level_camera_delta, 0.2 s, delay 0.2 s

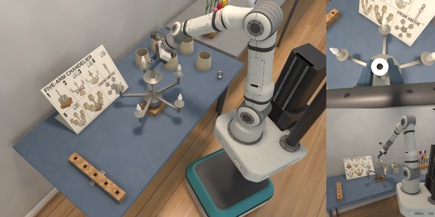R -74 831 903, -61 79 -7, -11 0 99, 25. Base. Camera 1157, -2 79 61, 100 2 0

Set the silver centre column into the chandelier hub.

R492531499500500500475
